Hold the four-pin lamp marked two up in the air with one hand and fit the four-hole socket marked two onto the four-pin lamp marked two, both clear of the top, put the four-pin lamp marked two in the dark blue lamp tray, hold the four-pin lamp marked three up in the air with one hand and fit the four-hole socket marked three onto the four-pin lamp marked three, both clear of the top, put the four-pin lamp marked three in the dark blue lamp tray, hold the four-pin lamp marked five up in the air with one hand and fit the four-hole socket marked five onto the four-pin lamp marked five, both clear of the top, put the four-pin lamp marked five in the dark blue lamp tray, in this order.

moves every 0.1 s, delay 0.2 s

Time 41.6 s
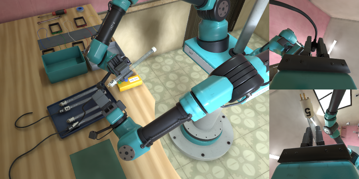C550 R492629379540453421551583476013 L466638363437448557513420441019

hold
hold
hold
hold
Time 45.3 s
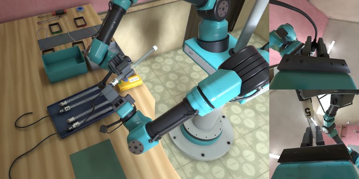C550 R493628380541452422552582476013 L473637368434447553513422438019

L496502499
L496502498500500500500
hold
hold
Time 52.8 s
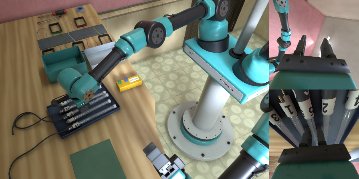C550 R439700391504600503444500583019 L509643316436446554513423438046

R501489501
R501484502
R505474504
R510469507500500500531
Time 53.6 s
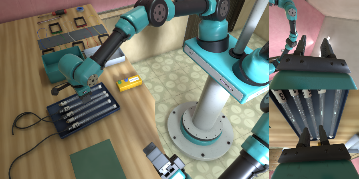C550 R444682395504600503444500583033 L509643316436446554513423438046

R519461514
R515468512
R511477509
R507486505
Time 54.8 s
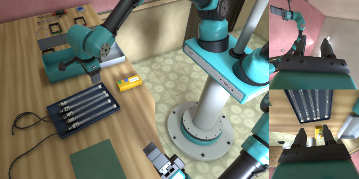C550 R455660403504600503444500583050 L509643316435446554513423438046

hold
hold
hold
hold
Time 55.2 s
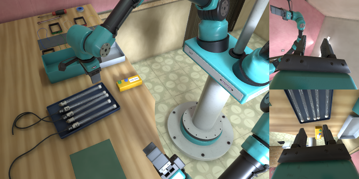C550 R455660403504600503444500583050 L509643316436446554513423438046

done
